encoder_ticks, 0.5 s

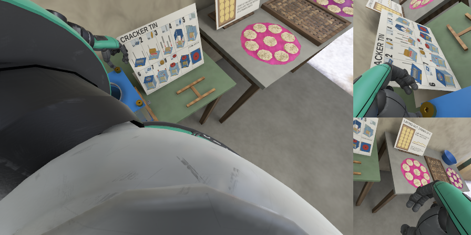R joints 52 101 -27 126 109 -69 5, 363 -303 492, 0 1 -100, 89 46 1, 31, tips 15 24 124, 23 70 125, 7 70 125, -10 40 66, -22 39 59. L joints 11 124 -63 122 37 8 56, 285 460 211, 0 -1 -100, -97 24 0, 38, tips 12 -17 125, 24 -70 125, 6 -70 125, -10 -40 66, -20 -35 59. Torso joints 392. Base. Head 31 69. Camera 54 30 644, 30 18 -94, 51 -86 -1
2645,3196,1746,3483,3285,1265,2104,31,15,24,124,23,70,125,7,70,125,-10,40,66,-22,39,59,2177,3456,1331,3438,2469,2136,2689,38,12,-17,125,24,-70,125,6,-70,125,-10,-40,66,-20,-35,59,392,0,0,2048,2398,2829

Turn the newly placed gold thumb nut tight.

2647,3201,1744,3484,3288,1268,2103,31,15,24,124,23,70,125,6,70,125,-10,40,66,-21,39,59,2240,3444,1302,3492,2469,2073,2672,32,15,-24,124,24,-70,125,6,-69,125,-10,-40,65,-19,-35,59,392,0,0,2048,2398,2829
